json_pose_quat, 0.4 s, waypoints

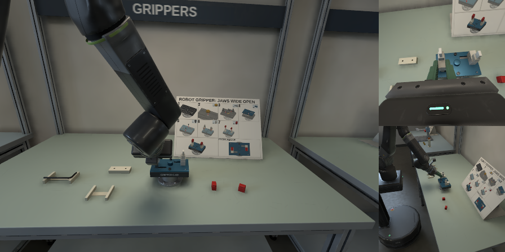R 522 -169 110, 76 6 -64, 7 -100 -1, 17. Base. Camera -1 -278 396, 95 0 -32, 1 -100 4
{"arm": {"position": [0.522, -0.169, 0.110], "rotation": [0.018, -0.906, -0.028, -0.422], "gripper": 0.017}, "base": [0.000, 0.000, 0.000]}

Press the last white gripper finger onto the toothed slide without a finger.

{"arm": {"position": [0.522, -0.168, 0.109], "rotation": [0.018, -0.906, -0.027, -0.422], "gripper": 0.000}}
